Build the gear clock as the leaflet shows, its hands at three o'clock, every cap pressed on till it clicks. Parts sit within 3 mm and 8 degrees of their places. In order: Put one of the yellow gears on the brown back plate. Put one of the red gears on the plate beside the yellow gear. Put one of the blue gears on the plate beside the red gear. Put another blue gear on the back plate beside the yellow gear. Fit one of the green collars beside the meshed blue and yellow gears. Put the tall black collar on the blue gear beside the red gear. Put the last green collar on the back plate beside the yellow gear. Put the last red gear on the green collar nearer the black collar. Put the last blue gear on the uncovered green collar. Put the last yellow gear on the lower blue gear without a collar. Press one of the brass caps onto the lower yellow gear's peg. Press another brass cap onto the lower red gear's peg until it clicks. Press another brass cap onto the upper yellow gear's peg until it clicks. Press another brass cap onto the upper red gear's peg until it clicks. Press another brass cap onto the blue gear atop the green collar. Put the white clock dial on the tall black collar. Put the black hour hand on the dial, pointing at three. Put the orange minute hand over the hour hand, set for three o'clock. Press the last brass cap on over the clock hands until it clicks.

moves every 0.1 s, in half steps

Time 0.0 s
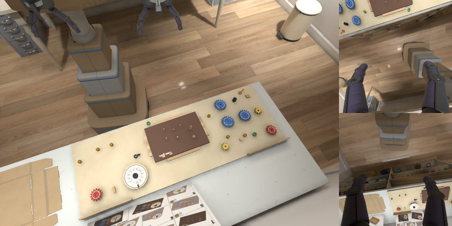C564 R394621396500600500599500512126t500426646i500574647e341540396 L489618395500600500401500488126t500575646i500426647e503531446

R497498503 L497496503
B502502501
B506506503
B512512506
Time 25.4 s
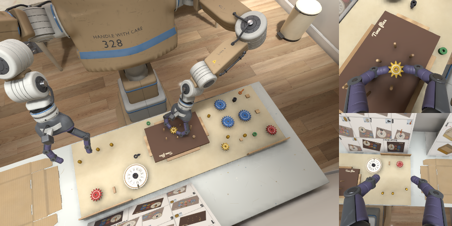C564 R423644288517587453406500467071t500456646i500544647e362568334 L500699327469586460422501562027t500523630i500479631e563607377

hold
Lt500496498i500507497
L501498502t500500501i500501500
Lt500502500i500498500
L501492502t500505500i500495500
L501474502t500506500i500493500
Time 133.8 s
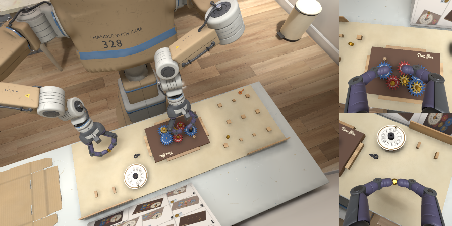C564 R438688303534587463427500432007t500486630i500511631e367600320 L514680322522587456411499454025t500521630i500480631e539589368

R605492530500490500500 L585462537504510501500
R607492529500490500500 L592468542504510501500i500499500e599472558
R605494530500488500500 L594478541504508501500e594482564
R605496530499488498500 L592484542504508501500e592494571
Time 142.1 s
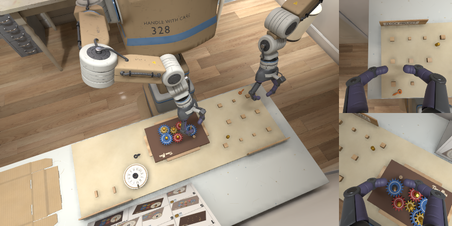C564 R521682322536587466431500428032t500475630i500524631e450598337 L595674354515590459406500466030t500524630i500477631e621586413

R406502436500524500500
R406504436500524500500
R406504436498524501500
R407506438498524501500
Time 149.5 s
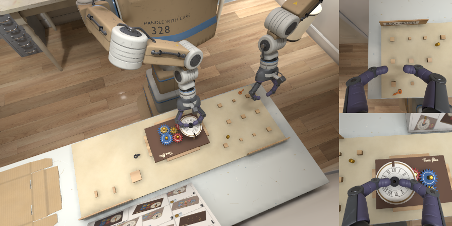C564 R518683327511586451403500477015t500482630i500514631e470592346 L595674354515590459406500466030t500524630i500477631e621586413

R499494502502502491500
R499492502504504484500
R497494503505504480500
R497496505503504481500
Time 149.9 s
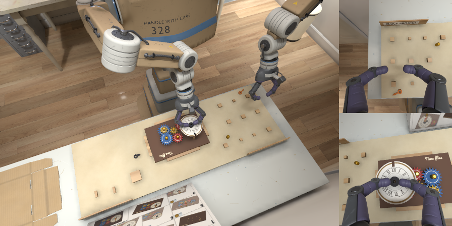C564 R518682327519586453403511480015t500482630i500514631e465592344 L595674354515590459406500466030t500524630i500477631e621586413

R499496504503504487500
hold
R499498502499500498500
hold
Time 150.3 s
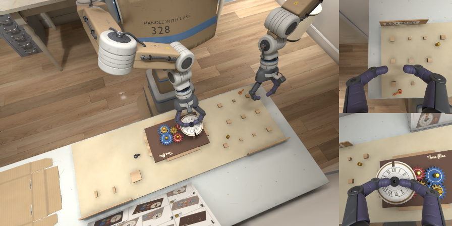C564 R519682327523585453403515481015t500482630i500514631e463592342 L595674354515590459406500466030t500524630i500477631e621586413

hold
hold
R498500501
R498504501
R499508502500498500500
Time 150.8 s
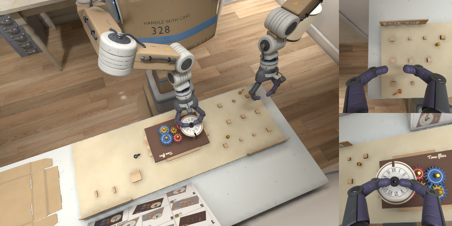C564 R519683327523585453403515481015t500482630i500514631e463593342 L595674354515590459406500466030t500524630i500477631e621586413

R497512503
R496518501
R496526501
R498528501
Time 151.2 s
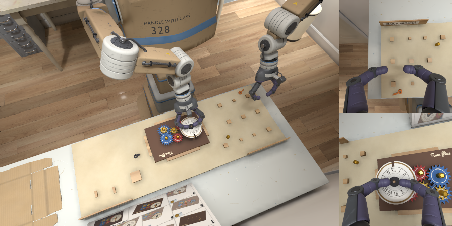C564 R519688327523585453403515480015t500482630i500514631e463596342 L595674354515590459406500466030t500524630i500477631e621586413

R499526502
R497518503
hold
R496500501
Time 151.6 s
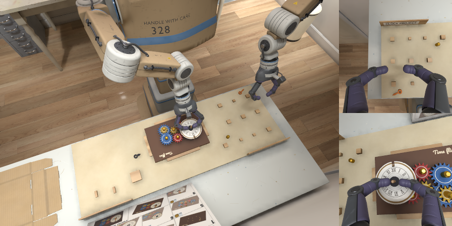C564 R519692327523585453403515480015t500482630i500514631e464599342 L595674354515590459406500466030t500524630i500477631e621586413

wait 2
Ri500496498
R499496502t500501499i500499499
R499494502t500499500i500501500
R498492501t500496500i500503500
R496474501t500494500i500506500
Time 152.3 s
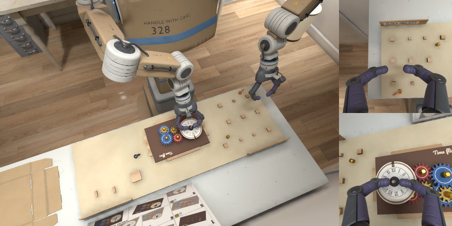C564 R519691327523585453403515480016t500481630i500515631e464599342 L595674354515590459406500466030t500524630i500477631e621586413

R494456502500504500500t500496500i500507500
R487448497501516502500
R475452492503528503500e508462512
R453460479503542503500t500501500e506456515
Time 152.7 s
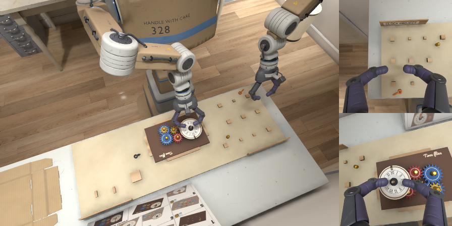C564 R516682326517586452402514490028t500477630i500522631e464592343 L595674354515590459406500466030t500524630i500477631e621586413

R432470471505552505500t500502500i500499500e502456514
R416484465506560507500i500499500e496466509
R408492458508564506500e490478503
R404500458507568504500e481498491
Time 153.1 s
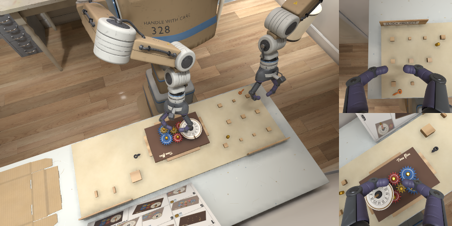C564 R500679319494588453406511532026t500479630i500521631e463584345 L595674354515590459406500466030t500524630i500477631e621586413

R406506457509566504500e480504489
R406514457509566504500e480508489
R406516457509566502500
R406522459508566500500
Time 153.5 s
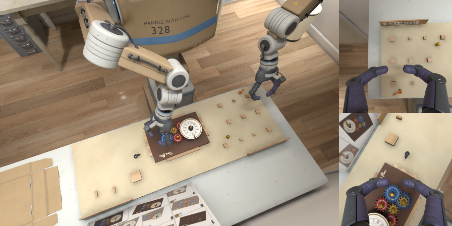C564 R480681310473591467431506573025t500479630i500521631e457586342 L595674354515590459406500466030t500524630i500477631e621586413

R409528460508564500500
R418536464508560498500
R432540469506554498500
R451540478504544499500
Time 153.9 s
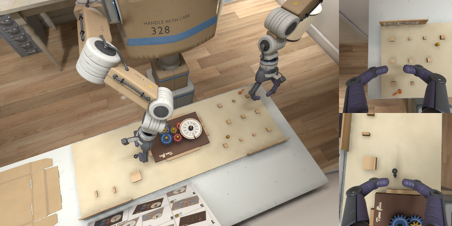C564 R464688303464592485465501594025t500479630i500521631e451595337 L595674354515590459406500466030t500524630i500477631e621586413

R470538489502534499500
R485524498499518498500
R496506501499506498500
hold
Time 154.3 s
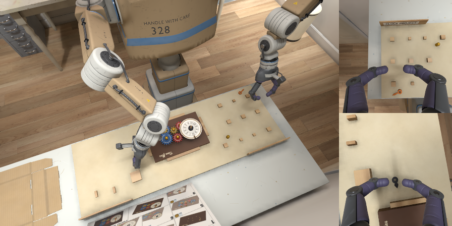C564 R459695300463593495485500599025t500479630i500521631e452601337 L595674354515590459406500466030t500524630i500477631e621586413

hold
hold
hold
R497508503500502500500
R497520503500504500500
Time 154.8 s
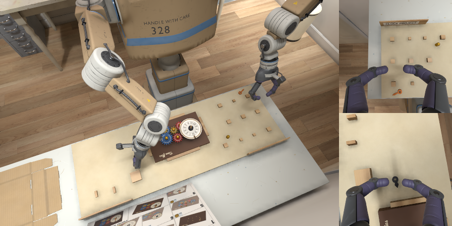C564 R459695300463593495486500599025t500479630i500521631e452602337 L595674354515590459406500466030t500524630i500477631e621586413

R499526502500504500500
R499524502t500504500i500495500
R499518502
R497512503i500495500
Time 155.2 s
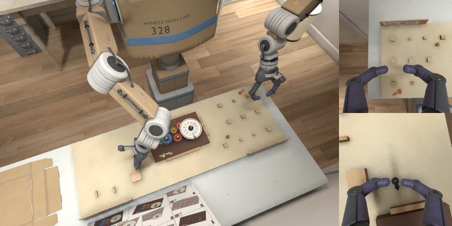C564 R459701300463593496488500599022t500480630i500519631e454607337 L595674354515590459406500466030t500524630i500477631e621586413

Rt500503500i500495500
R497500503t500503500i500495500
Rt500503500i500495500
R499498504t500503500i500495500
